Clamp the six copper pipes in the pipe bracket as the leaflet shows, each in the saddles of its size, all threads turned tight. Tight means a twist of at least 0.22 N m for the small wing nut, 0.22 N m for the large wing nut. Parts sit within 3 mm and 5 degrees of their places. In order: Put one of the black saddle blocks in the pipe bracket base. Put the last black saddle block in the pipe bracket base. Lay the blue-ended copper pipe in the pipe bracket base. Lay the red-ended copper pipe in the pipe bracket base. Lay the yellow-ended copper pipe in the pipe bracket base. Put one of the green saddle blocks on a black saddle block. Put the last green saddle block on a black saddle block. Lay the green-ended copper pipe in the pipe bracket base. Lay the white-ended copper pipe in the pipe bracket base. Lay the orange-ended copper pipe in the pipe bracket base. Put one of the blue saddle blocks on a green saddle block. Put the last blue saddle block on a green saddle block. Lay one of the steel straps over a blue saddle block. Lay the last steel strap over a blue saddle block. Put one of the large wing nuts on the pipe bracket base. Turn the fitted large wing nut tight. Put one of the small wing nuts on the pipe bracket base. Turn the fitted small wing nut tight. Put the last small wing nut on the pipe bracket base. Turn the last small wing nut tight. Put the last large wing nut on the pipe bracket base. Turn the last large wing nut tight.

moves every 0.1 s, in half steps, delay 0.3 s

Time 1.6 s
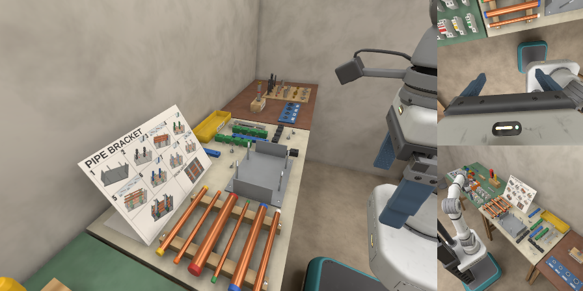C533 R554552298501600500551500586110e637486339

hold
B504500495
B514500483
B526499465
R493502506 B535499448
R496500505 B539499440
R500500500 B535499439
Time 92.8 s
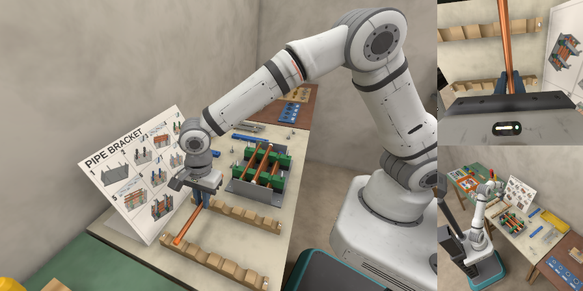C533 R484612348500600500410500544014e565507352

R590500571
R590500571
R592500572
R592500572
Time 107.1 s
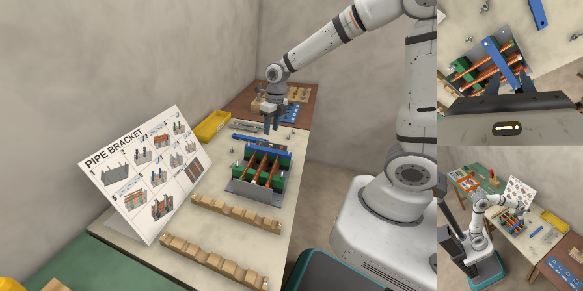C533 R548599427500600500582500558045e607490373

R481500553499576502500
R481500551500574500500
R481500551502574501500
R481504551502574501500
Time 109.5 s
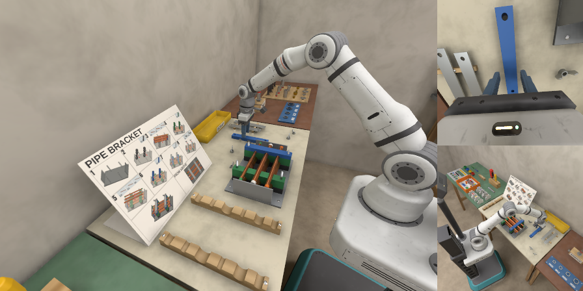C533 R530630476500600500455500410044e579522414

R503510499
R501520498500498500500
R501528498
R500526500
R500522500
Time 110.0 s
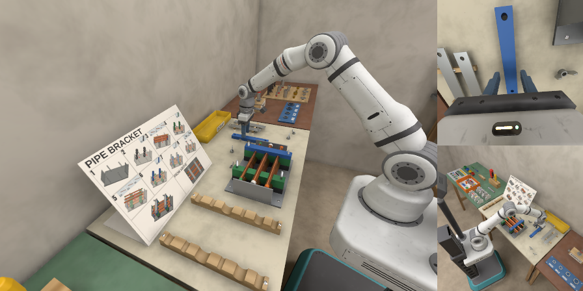C533 R529631476500600500456500410044e579522414

R500516500
hold
R500502500
hold
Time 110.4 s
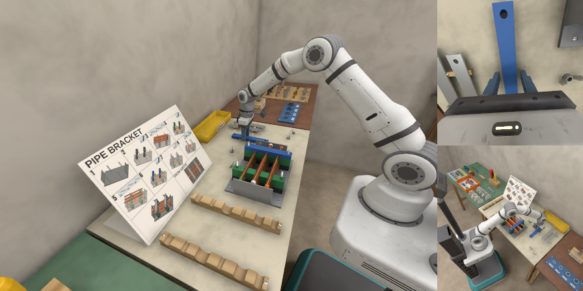C533 R530636476500600500456500410044e578524416

R500500500500500500460
R500500500500500500460
R500498500500500500460
R500498500500500500465
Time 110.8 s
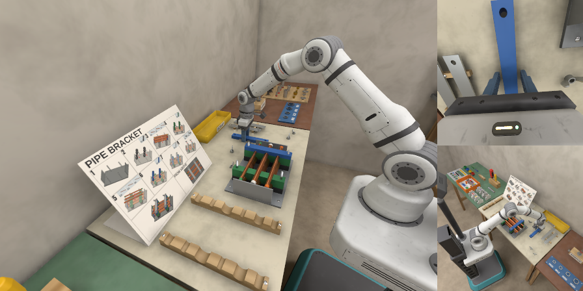C533 R530637476500600500456500410044e578525416

hold
hold
hold
hold
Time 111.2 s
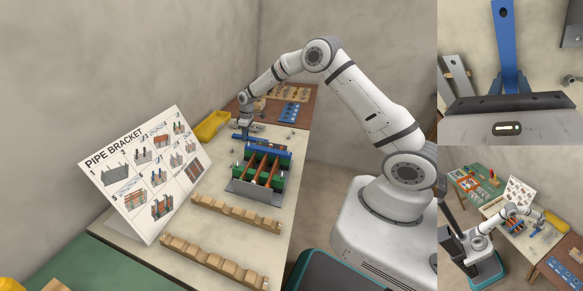C533 R529637476500600500456500410029e578525416

R500478500
R500454500
R500422500
R503402499
R503384499
R502384494500496500500
R502408475500476500500
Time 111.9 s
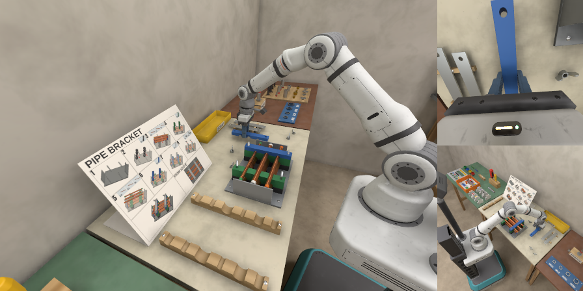C533 R529629476500600500456500410029e579521414

R503440451500452500500
R504472432499434497500
R506490427499426497500
R505500424498424499500
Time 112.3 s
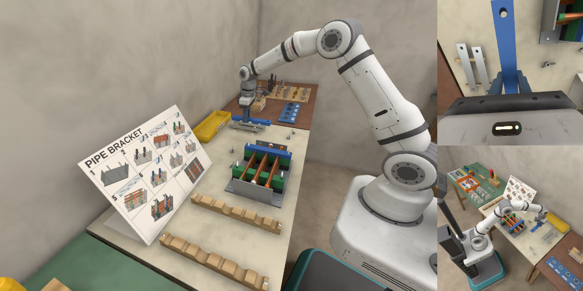C533 R530608474500600500462500408029e584513407

R507500425500424500500
R508498423500424500500
R506498422500424500500
R505500424498424499500
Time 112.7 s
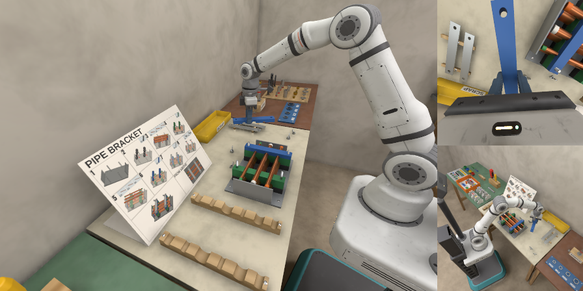C533 R531604460500600500509500400029e588505398

R505500424499424497500
R505500424501424498500
R505498424500422500500
R507498425498422499500
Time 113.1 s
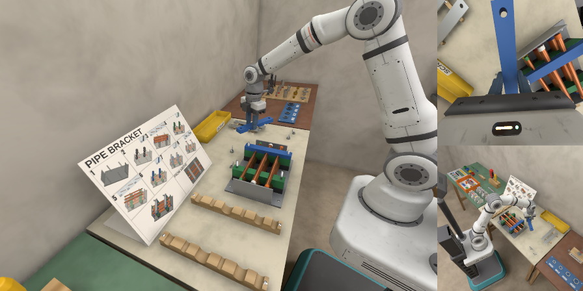C533 R532604445500600500558500419029e591499389

R507498425498424499500
R505500424498424499500
R505500424500424500500
R505500424500424500500
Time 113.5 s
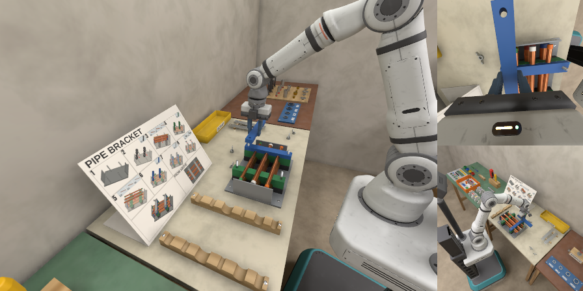C533 R533604430500600500592500460029e594495381

R505498424500424500500
R505498424498424499500
R505498424498424499500
R505500424498424499500
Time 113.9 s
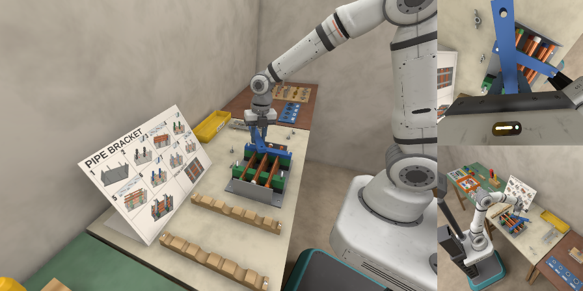C533 R534604415500600500599500512029e598492373

R507500425500424500500
R505504429500428500500
R505510435500436500500
R503524456498456499500
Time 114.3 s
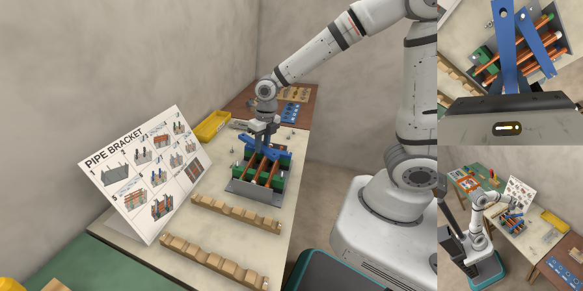C533 R535604400500600500580500560029e602490367

R502532479498478499500
R500528496
R500516500500498500500
hold
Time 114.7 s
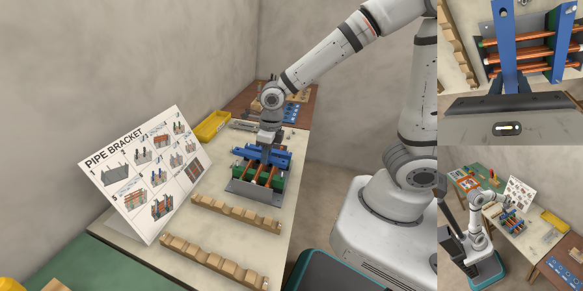C533 R536607387501600500547500588029e604489363

hold
hold
R500504500
R499510497
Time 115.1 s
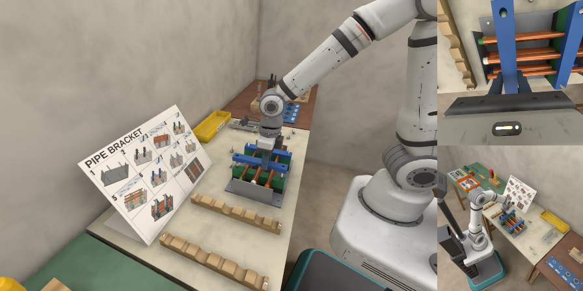C533 R536611386501600500544500590029e601490363

R499516497
R498518499
R500528500
R500536500
R500534500
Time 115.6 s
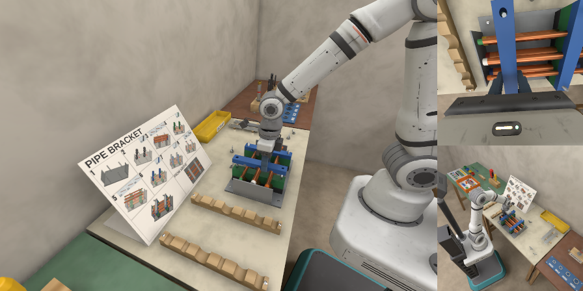C533 R536613386501600500544500590029e600490364

R500524500
hold
hold
hold
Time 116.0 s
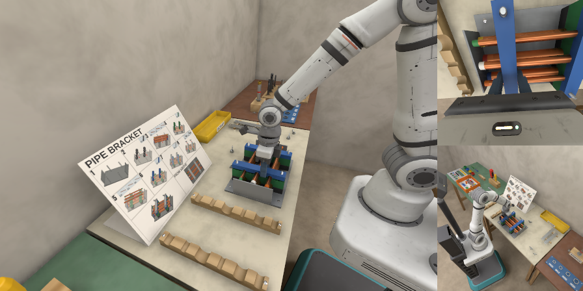C533 R536619386501600500544500590029e596492365

R500500500502502501512
hold
hold
hold
hold
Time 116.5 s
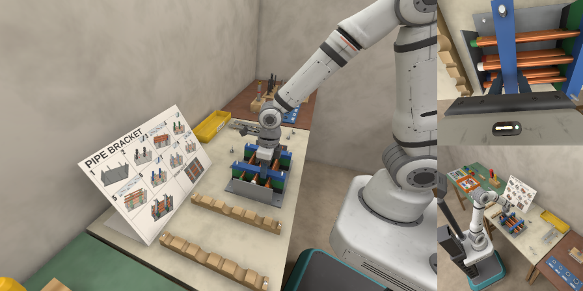C533 R536620386501600500545500590029e595492366

hold
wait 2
R502480501
R501458503
R501430509
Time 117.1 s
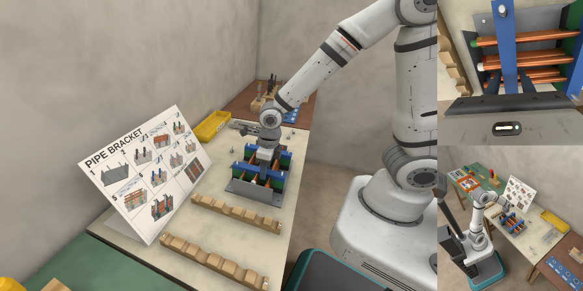C533 R536620386501600500545499589042e595492366

R500422522
R498440558
R499472592
R497496613
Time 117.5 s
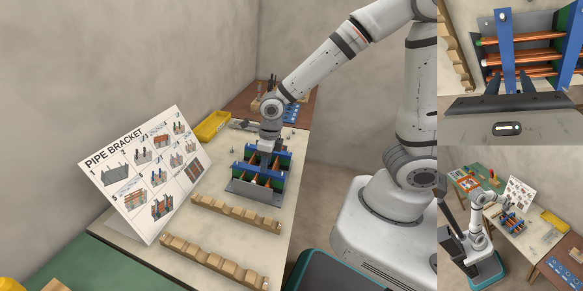C533 R536613387500600500545499590042e600490364

R496502615
R496500615
R496500615
R496500615
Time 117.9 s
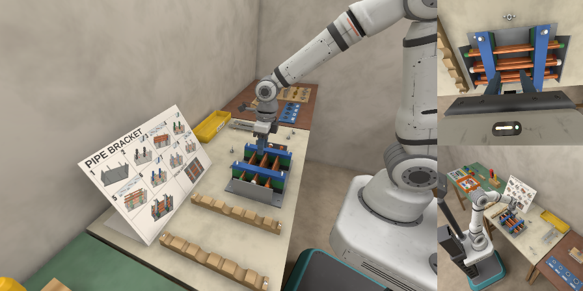C533 R535605405500600500545500590042e602490368

R497500613
R497500613
R497500613
R496500615
